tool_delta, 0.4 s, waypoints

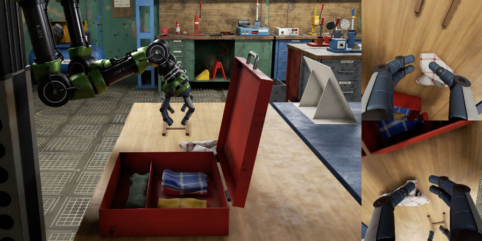R -13 391 1407, 0 100 0, -98 0 17, 28, tips 0 -23 145, 12 22 146, -12 23 146. L -14 402 1621, 0 100 0, 96 0 29, 28, tips 0 23 144, 12 -22 146, -12 -23 146. Base. Camera 545, 0 27 96, 100 0 0

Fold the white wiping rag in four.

R503483519501496516502t500499501i500501501m500500501 L464505551500499489491t500497500i500502500m500503500 B500500500
